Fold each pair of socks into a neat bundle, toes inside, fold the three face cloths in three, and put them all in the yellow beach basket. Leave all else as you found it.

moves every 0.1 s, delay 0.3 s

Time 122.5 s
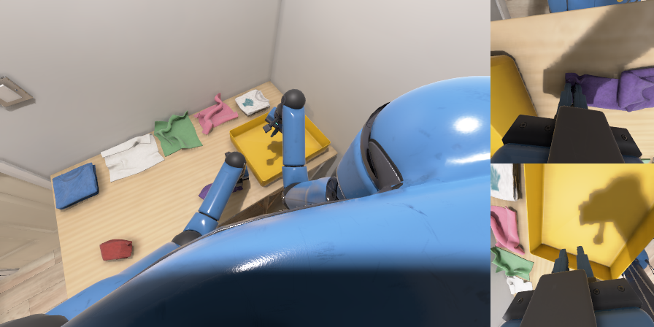C563 R523669376479597514580526446020e538645294 L486708329500600500403500475005e455641256

hold
L500502500499500500508
hold
L498499499500499500500
L496494498501499499508
L494489498501498498500
L492485497500498497500
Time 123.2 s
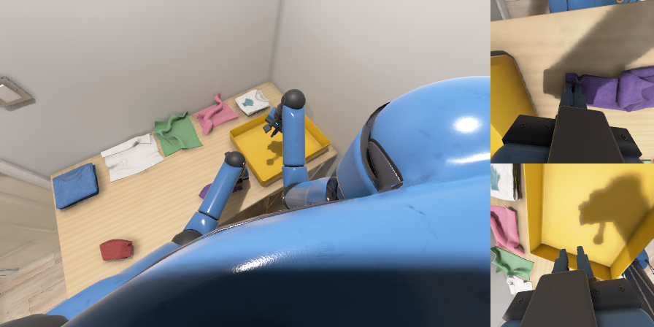C563 R523669376479597514580526446020e538645294 L486708329501600500403501474006e455641256

L491483497501498496500
L489483496502497495500
L487483495502496494500
L485483495502496494500
L482484494503495493500
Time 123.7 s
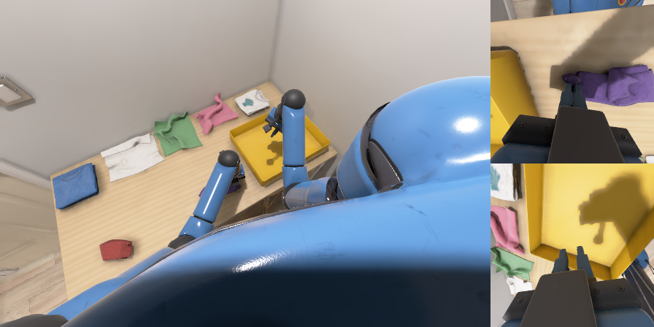C563 R523669376479597514580526446020e538645294 L482700327507600503405508470006e451643250

L480484492503494491500
L479487491503494490500
L479491491504493490500
L480496491505492489500
L482500490505491489500
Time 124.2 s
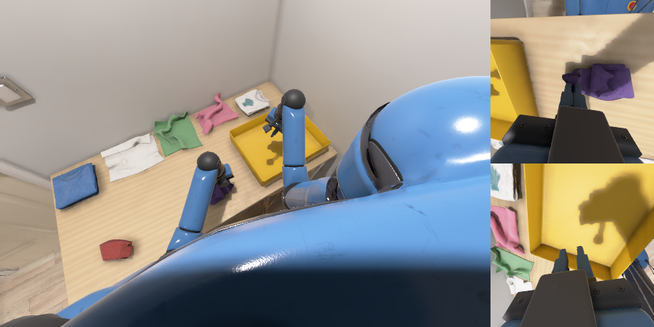C563 R523669376479597514580526446020e538645294 L471691324522597510411524462006e445646240

L484503489506490488500
L484504489508490488500
L485505489508491489500
L487506490508492489500
L488508491507494490500
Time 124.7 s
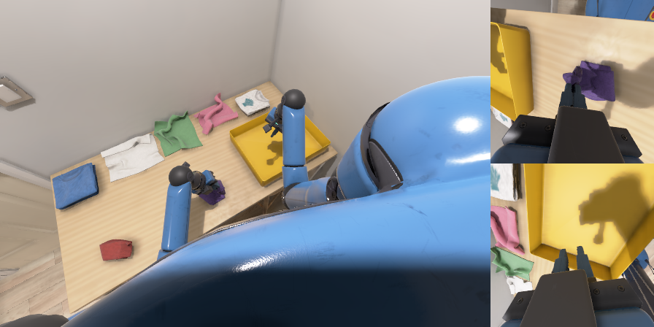C563 R523669376479597514580526446020e538645294 L461691318540588526427548452006e442648223

L488511491507495491500
L489514492507496492500
L490516493506497493500
L492514494505498494500
L494511495504499496500
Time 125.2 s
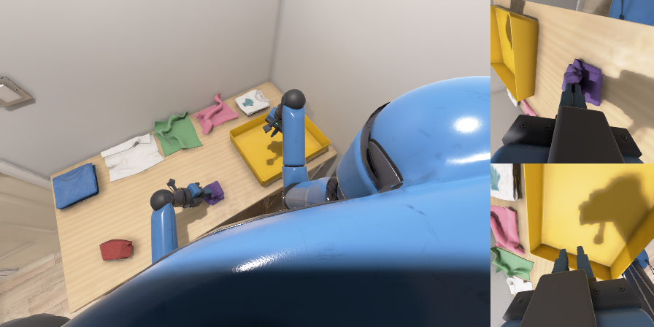C563 R523669376479597514580526446020e538645294 L455696313552574543443567452005e445647211

L497507497502499498500
hold
L500500500
hold
hold
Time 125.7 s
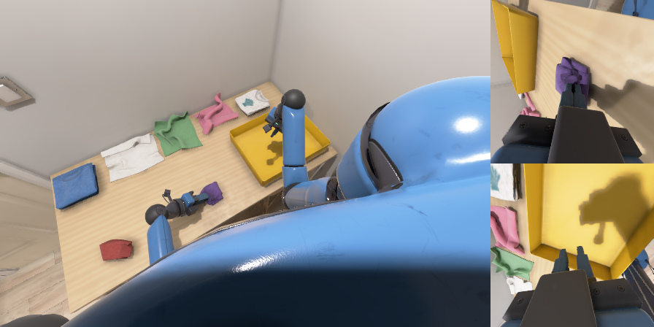C563 R523669376479597514580526446020e538645294 L452701311555568548449573455005e447647209

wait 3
L498500499
L497499498
L497499497500499500500
L498500497
L499500498500499500500
hold
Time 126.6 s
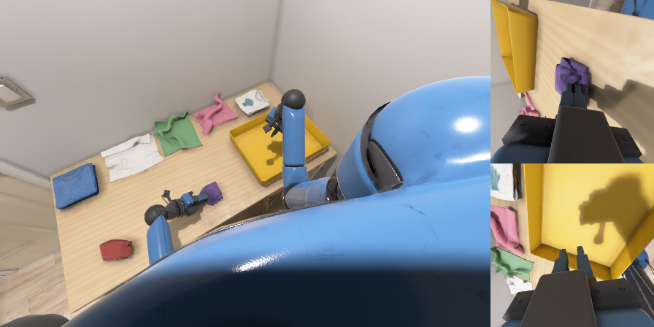C563 R523669376479597514580526446020e538645294 L451701310555568548449573455005e447647209

hold
L500500500500500500519
hold
L500499500
hold
hold
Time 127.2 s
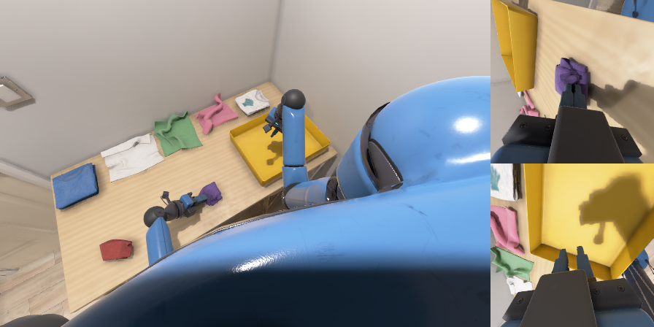C563 R523669376479597514580526446020e538645294 L451701310554568549449573454010e448647208

hold
hold
L499499499
hold
L499499499
L499498499
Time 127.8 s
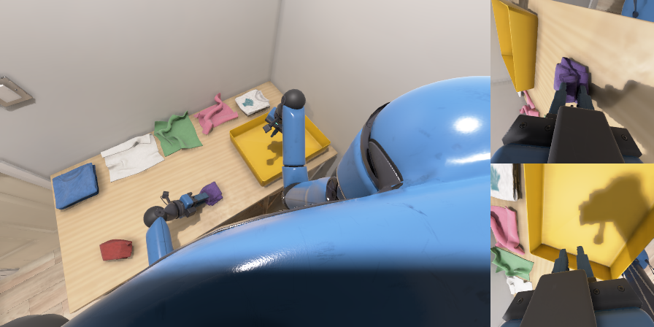C563 R523669376479597514580526446020e538645294 L451701310554568549449573454024e448647208

L497498497500499500500
L494499494499498501500
L491499491498497502500
L490499489498495502500
L491499489498494503500
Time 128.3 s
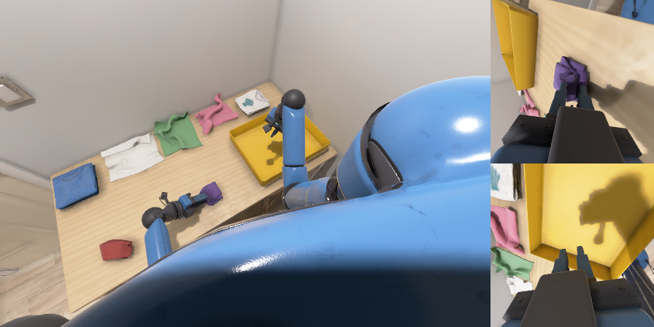C563 R523669376479597514580526446020e538645294 L448700308553569549450572453024e449646207

L493499490497494503500
L495495491495493503500
L497491492494491504500
L500487493493490505500
L501484493493490506500
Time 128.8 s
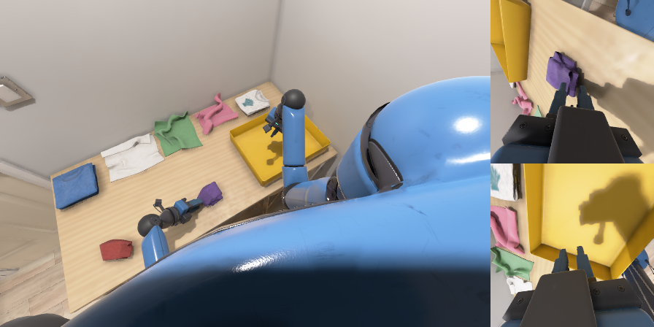C563 R523669376479597514580526446020e538645294 L444699303544574550452567443024e452645201

L500485494494491505500
L500488496495493503500
L500493498
L500498500499499501500
hold
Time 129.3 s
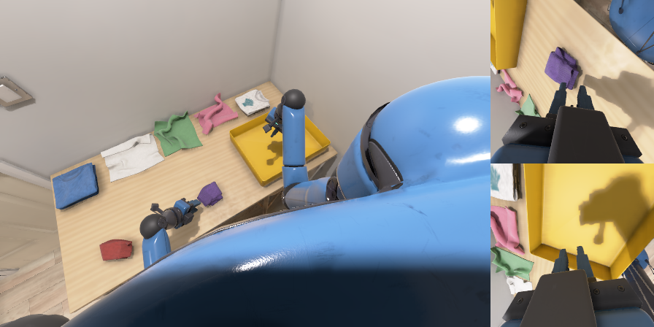C563 R523669376479597514580526446020e538645294 L444691299528584547458555428024e450643195

hold
R497500500501497500508 L499499501499498500504
R493501500502494499500 L497498503498497500500
R490502499502492497500 L495497505498496500500
R489502499503490496500 L493496507497494501500
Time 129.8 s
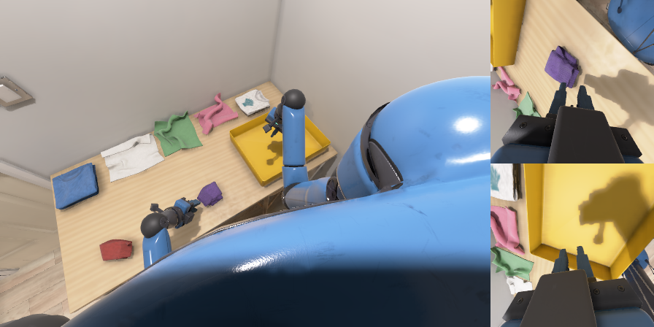C563 R522669376479597515581526447020e538645294 L444691299526584547459554426024e449643195

R487502500503489496500 L492496508496493501500
R486502500503488496500 L492496508495492501500
R484502499504486496500 L492495509495492501500
R483503499504485495500 L491495510495492502500
R482503499503484495500 L490495511495491502500
